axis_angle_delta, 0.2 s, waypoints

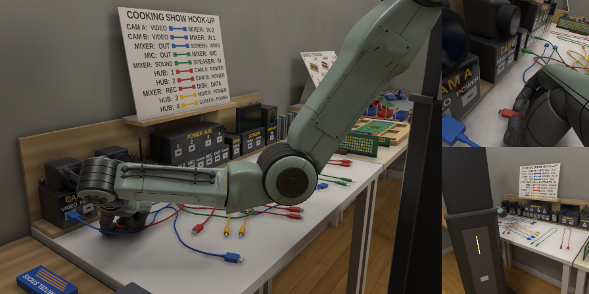R 584 -331 -2, 23 -37 -90, -78 -62 5, 0, tips 23 41 128, 25 68 130, 8 52 85, -13 49 76. Base. Camera 624 500 426, -33 -90 -27, -94 35 -1

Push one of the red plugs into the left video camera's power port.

position: 0.0 0.0 0.0; rotation: -0.48 0.88 0.04 0.1; thumb: 0.2 1.7 -0.8; index: 0.3 -1.6 -0.9; middle: 0.0 0.0 -0.4; ring: 0.0 0.0 -0.2
base: 0.0 0.0 0.0
